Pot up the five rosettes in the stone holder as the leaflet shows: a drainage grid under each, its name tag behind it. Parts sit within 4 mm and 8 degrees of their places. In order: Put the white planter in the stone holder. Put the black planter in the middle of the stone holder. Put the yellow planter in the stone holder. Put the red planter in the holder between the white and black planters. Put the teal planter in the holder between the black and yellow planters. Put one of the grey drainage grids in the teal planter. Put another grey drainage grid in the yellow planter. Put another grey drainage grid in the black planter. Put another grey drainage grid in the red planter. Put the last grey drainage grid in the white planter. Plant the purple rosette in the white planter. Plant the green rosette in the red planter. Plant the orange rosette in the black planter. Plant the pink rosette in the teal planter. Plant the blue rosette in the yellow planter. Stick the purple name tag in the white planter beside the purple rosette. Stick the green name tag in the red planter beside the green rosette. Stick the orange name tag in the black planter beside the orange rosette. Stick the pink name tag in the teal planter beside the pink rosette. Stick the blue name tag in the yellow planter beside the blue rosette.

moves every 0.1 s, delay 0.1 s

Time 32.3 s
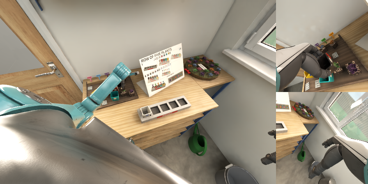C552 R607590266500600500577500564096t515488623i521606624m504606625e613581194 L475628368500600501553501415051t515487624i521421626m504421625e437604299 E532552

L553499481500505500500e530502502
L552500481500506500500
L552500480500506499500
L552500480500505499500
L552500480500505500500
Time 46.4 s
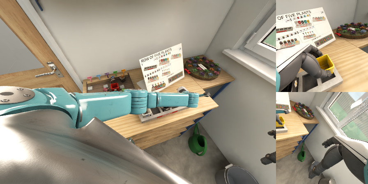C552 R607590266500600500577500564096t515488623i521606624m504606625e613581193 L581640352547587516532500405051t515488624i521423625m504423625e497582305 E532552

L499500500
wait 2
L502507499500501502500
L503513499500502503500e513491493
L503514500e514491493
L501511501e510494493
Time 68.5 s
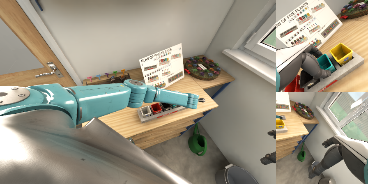C552 R607591266500600500577500564096t515488623i521606624m504606625e613581193 L565647345515599506530501405051t515487624i521422626m504422626e496578310 E532552

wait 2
Lt500492499i500505499m500504499
Lt500501500i500501500m500501500
Li500499500m500499500
Lt500501500i500498500m500498500
Lt500501500i500498500m500498500
Lt500503500i500497500m500497500
Lt500507500i500493500m500492500
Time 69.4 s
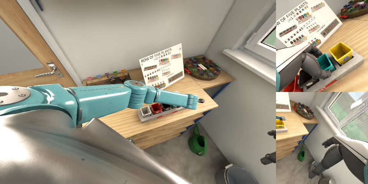C552 R607591266500600500577500564096t515488623i521606624m504606625e613581193 L565648345516599506530501405057t514490624i521419625m504419626e496578310 E532552

Lt500505500m500493500
hold
Lt501500500
L500495500
L500487500
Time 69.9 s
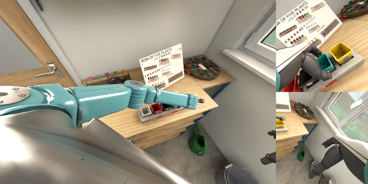C552 R607591266500600500577500564096t515488623i521606624m504606625e613581193 L565647345516599506530502405068t515494624i521412625m504412626e495578311 E532552

L500478501
L500472500
L500474500e496489512
L500480500
L500488500
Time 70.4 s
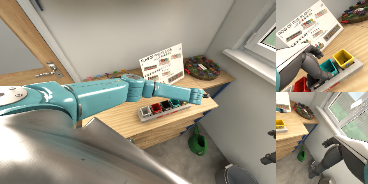C552 R607591266500600500577500564096t515488623i521606624m504606625e613581193 L565635345516599507530502405068t515494624i521412625m504412626e493573316 E532552

L500493500
L500497500
hold
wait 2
Lt500502500i500497500m500506498
Lt500507501i498491501m501523490
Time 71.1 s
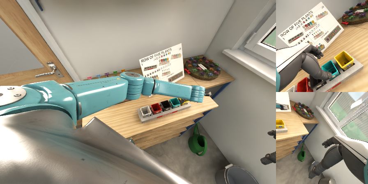C552 R607591266500600500577500564096t515488623i521606624m504606625e613581193 L565633345516599506530502405068t515495624i521412625m504413625e493573317 E532552

Lt500513500i496487500m501537472
Lt500514499i495489499m502535460
Lt500510498i498492498m500519462
Lm500508481
Li498496498m501502493
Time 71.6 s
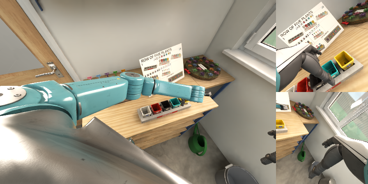C552 R607591266500600500577500564096t515488623i521606624m504606625e613581193 L565633345516599506530502405071t515511623i517396624m506456578e493573317 E532552

Lm500501496
Li499499500
hold
hold
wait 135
L486499501500503501500t500493501i500508502
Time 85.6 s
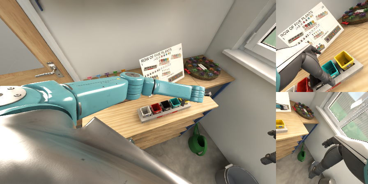C552 R607591266500600500577500564096t515488623i521606624m504606625e613581193 L565633345516599506530502405072t515512623i515394624m506457575e493573317 E532552

L470498502499508501500t500487501i500514502
L455499504499511501500t500486500i500516498
L448500504499514501500t500488495i500512493e439499529
L444501504499516502500t500489488i500511486e435494526
L444500503499517502500t500489484i500510485e434491520
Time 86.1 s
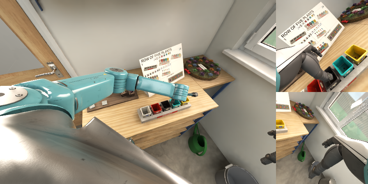C552 R607591266500600500577500564096t515488623i521606624m504606625e613581193 L545632347515599503512501401044t515494622i516415620m506457575e466573330 E532552

L444500503499518502500t500495491i500503493e434489514
L445500504500519503500t500495493i500502496e434485508
L446500504500519503500t500497499i500501501m500500499e436482502
L447500503500518502500t500499498i500501498e438479497
L448500503499518502500t500499500i500501500
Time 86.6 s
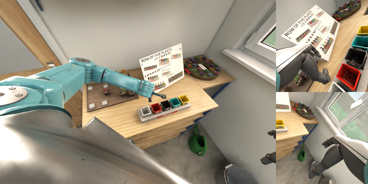C552 R607591266500600500577500564096t515488623i521606624m504606625e613581193 L516632348511599499478502402030t516484608i516422609m506457574e431565334 E532552

L449500503500519502500t500496499i500504498m501500498
L450500503500519502500t500501500i500499500m500500501
L450500503500518502500t501496498i501503498m500500499
L451500503500518502500t500501499i500499499m500500501
L455500503501516502500i500499500
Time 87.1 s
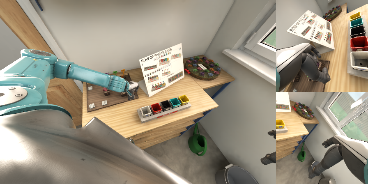C552 R607590266500600500577500564096t515488623i521606624m504606625e613581193 L488632350506600497447501415026t516481607i516425607m506457573e403552324 E532552

L471500502501511501500t500502500m500500501
L488500501
L498500501
hold
hold
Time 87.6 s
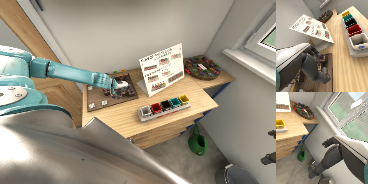C552 R607590266500600500577500564096t515488623i521606624m504606625e613581193 L478632350505600497436501423028t516483606i516423608m506457574e397549319 E532552

hold
hold
Le499503498
Le497506496
Le497508495
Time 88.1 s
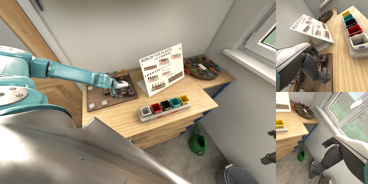C552 R607591266500600500577500564096t515488623i521606624m504606625e613581193 L478632350505600497436501423028t516483606i516423608m506457574e397550319 E532552

Le497508495
Le496508494
Le497509494
Le497509494
Le497509494
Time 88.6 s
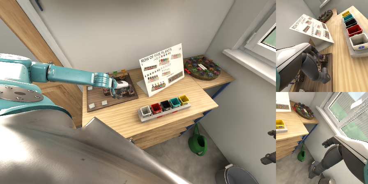C552 R607591266500600500577500564096t515488623i521606624m504606625e613581193 L478632350504600497436500423028t516483606i516423608m506457574e395555316 E532552

Le497511493
Le497512492
Le498514491
Le498515490
Le498517489
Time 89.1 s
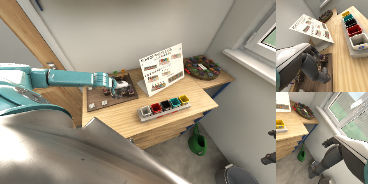C552 R607590266500600500577500564096t515488623i521606624m504606625e613581193 L478632350504600497436500423028t516483606i516423608m506457574e394561311 E532552

Le499520487
Le500523484
Le502527482
Le504530480
Le507532478
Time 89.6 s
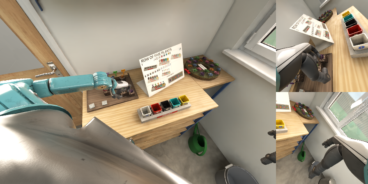C552 R607590266500600500577500564096t515488623i521606624m504606625e613581194 L478632350505600497436500423028t516483606i516423608m506457574e394574303 E532552

Le511534476
Le516535475
Le516530479
hold
hold
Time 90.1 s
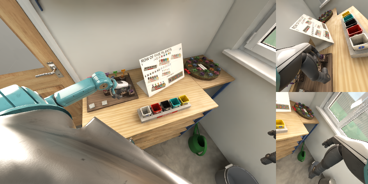C552 R607590266500600500577500564096t515488623i521606624m504606625e613581194 L478632350505600497436500423028t516483606i516423608m506457574e400589292 E532552

hold
hold
L496500500500502500500
L478501501500508501500e481481497
L458501502500515501500e466462496
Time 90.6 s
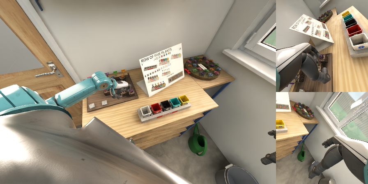C552 R607590266500600500577500564096t515488623i521606624m504606625e613581193 L476632350504600497434500425028t516483606i516423608m506457574e397585292 E532552

L447500503501518501500e463452496
L445500503502518501500e469454494
L446502503502517501500e479466491
L448506503501517501500e488483489
L456519503501516501500
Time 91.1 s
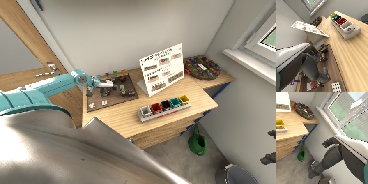C552 R607591266500600500577500564096t515488623i521606624m504606625e613581193 L448633352501600499414500449028t516483606i516423608m506457574e383567287 E532552

L468532502501515501500
L483534501501511501500
L495528500501506501500
L500517499
L500508499500501501500
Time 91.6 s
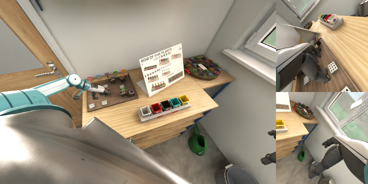C552 R607590266500600500577500564096t515488623i521606624m504606625e613581193 L437647353500600500406500466028t516483606i516423608m506457574e386573287 E532552

hold
hold
hold
L500510500
L500519499
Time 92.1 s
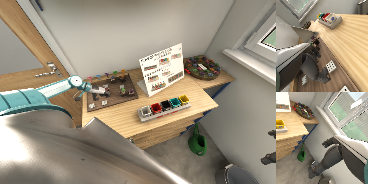C552 R607590266500600500577500564096t515488623i521606624m504606625e613581194 L436650353500600500406500467028t516483606i516423608m506457574e387574288 E532552

L500525499
L500525499
L500522500
L500518500
L501513500
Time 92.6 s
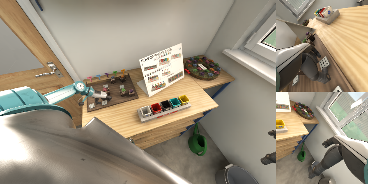C552 R607590266500600500577500564096t515488623i521606624m504606625e613581193 L436662352500600500406500467028t516483606i516423608m506457574e392582288 E532552

L500509500
hold
hold
L499506499500500500500
Li499499501
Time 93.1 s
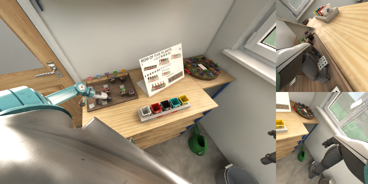C551 R607590266500600500577500564096t515488623i521606624m504606625e613581194 L437663353500600501406500467028t516483606i516424607m506457574e393582288 E532552

hold
Lt499501500
hold
Li499498502
Lt500502501
Lt500495500i500504501
Lt501495500i501505501
L499506499
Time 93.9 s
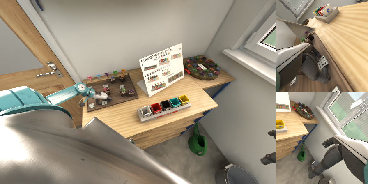C551 R607590266500600500577500564096t515488623i521606624m504606625e613581194 L437663353500600501406500467026t516482607i516425607m506457574e393583288 E532552

Lt501497500i501505501
Li500505501
hold
Li500502501
Lt500501500i500501500
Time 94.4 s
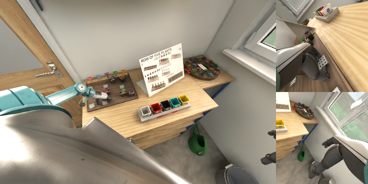C552 R607590266500600500577500564096t515488623i521606624m504606625e613581194 L437663353500600501406501467020t517478606i517431607m506457574e393583288 E532552

Lt500499500i500502500m500500497
hold
Lt500497500i500503500m500500497
Lm500500497
hold
Li500504500m500500497
hold
L499503498m500500497
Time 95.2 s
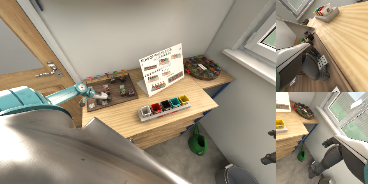C551 R607590266500600500577500564096t515488623i521606624m504606625e613581194 L437663353500600501406500467019t517477606i517431607m506456568e393583288 E532552

L499498498
L499493498
L500488500m500499498
L501480500
L501468500
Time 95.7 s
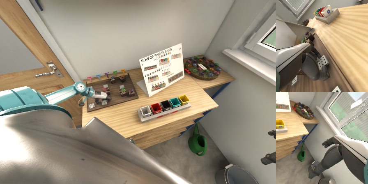C552 R607590266500600500577500564096t515488623i521606624m504606625e613581194 L437659352500600500406500467019t517477606i517431608m506456565e390579287 E532552

L509462499e485473504
L523462499
L537470498
L547484498
L552494498
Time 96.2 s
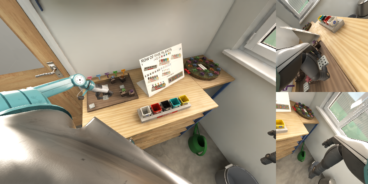C552 R607591266500600500577500564096t515488623i521606624m504606625e613581193 L448642352499600500406500467019t517477606i517431608m506455564e387570293 E532552

L554498498
L554500497
L554500497
L553499497
L553499497
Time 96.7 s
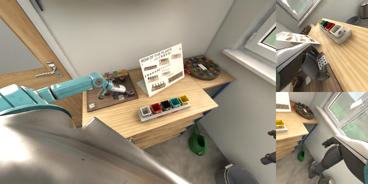C552 R607591266500600500577500564096t515488623i521606624m504606625e613581193 L477642350499600500406499467019t517477606i517431608m506455564e400583301 E532552

L554500497
L554500497
L553500497
L553500497e546521506
L553500497501501500500e548517506
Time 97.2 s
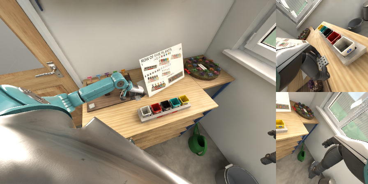C552 R607591266500600500577500564096t515488623i521606624m504606625e613581193 L505642349499600500406500467019t517477606i517431608m506455564e423596306 E532552

L553500497e548512506
L553500498
L553500497500500499500
L553499497
L553499497
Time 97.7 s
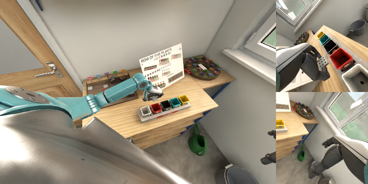C552 R607590266500600500577500564096t515488623i521606624m504606625e613581193 L534642347500600500405500468019t517477606i517431608m506455564e450600309 E532552

L553500497
L553500497
L546501498
L533504498
L519505499
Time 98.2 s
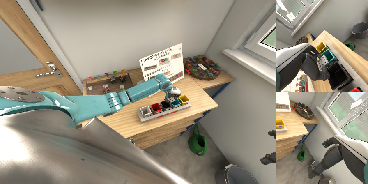C552 R607591266500600500577500564096t515488623i521606624m504606625e613581193 L560642346500600500405500468019t517477606i517431608m506455564e473595309 E532552

L509503500
L504501500
hold
L500501500
hold
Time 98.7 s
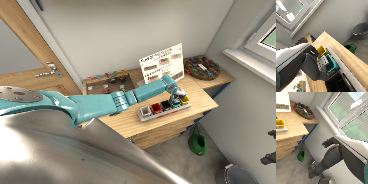C552 R607590266500600500577500564096t515488623i521606624m504606625e613581193 L564643346500600501405500468019t517477606i517431608m506455564e476594309 E532552

hold
hold
L500504500
L500508499501500500500
L500508499
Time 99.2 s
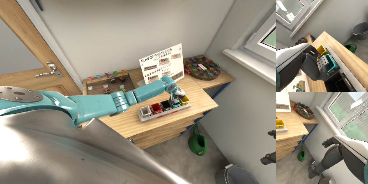C552 R607591266500600500577500564096t515488623i521606624m504606625e613581193 L564645346500600501405500468019t517477606i517431608m506455564e476594308 E532552

L500506499
hold
L500501500
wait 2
Lt500499500i501502500
Lt500499500i500501500
Lt500501500i500499500
Lt500502500i500498500
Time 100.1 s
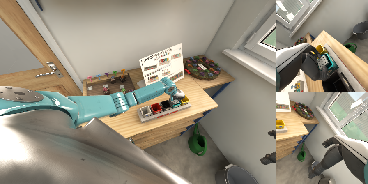C552 R607590266500600500577500564096t515488623i521606624m504606625e613581193 L564646345500600502405501468019t517477607i517430608m506455564e476594308 E532552

Lt500503500i500498500
Lt499504500i499497500
Lt498506501i499493500m500501504
Lt497506500i499492499m500500506
Li499493500m500500506
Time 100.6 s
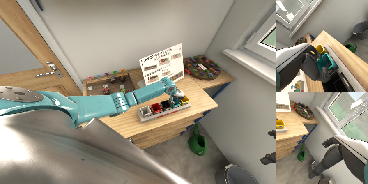C552 R607590266500600500577500564096t515488623i521606624m504606625e613581193 L564646346500600502405501468027t515483607i516425607m506456566e476594308 E532552

Li500497500m500500506
L500493500t501502499i500501500
L500479500i500503500
L492468504501501499500t502499499m500500501
L478465508502501500500t501498499
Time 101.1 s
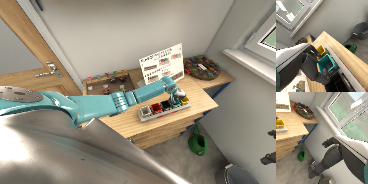C552 R607591266500600500577500564096t515488623i521606624m504606625e613581193 L564640345500600502405501468031t515485607i516422607m506456573e474594310 E532552

L464473513503500501500e466500515
L455486517503500501500
L449496518503501502500
L448499518503501502500
L449500519503501502500
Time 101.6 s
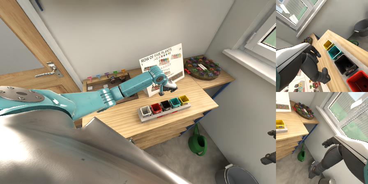C552 R607590266500600500577500564096t515488623i521606624m504606625e613581193 L542631354499600508405501469028t516483606i516423607m506456574e453595315 E532552

L449501519503501502500
L449500519504501502500
L448500518504500501500
L448501518504500501500
L449501519504501502500
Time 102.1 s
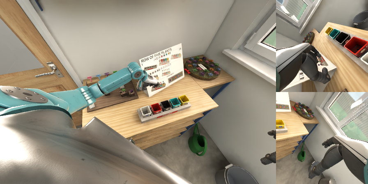C552 R607591266500600500577500564096t515488623i521606624m504606625e613581193 L515631364497599515405501470028t516483606i516423607m506456574e429591315 E532552

L449500519504501502500
L449500519504501502500
L449500518504501502500
L448500519504500502500
L448501519504500501500
